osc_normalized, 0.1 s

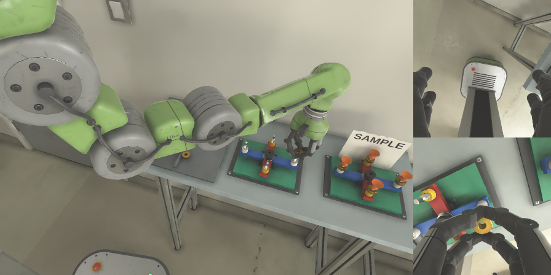R 382 -628 107, -3 2 -100, -54 -84 0, 0, tips 19 -1 145, 18 6 145, -18 3 145, -18 -3 146. L 416 93 168, 0 0 -100, 17 -98 0, 126, tips 18 74 147, 18 -74 147, -18 -74 147, -18 74 147. Base. Camera -157 -431 721, 67 10 -74, 15 -99 0

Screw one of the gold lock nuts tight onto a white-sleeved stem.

[0.000, 0.000, 0.000, 0.002, 0.000, 0.007, 1.00, 0.000, 0.000, 0.000, 0.000, 0.000, 0.000, 0.000, 0.000, 0.000, 0.000, 0.000, 0.000, 0.000, 0.000, 0.000, 0.000, 0.000, 0.000, -1.00, 0.000, 0.000, 0.000, 0.000, 0.000, 0.000, 0.000, 0.000, 0.000, 0.000, 0.000, 0.000, 0.000, 0.000, 0.000]
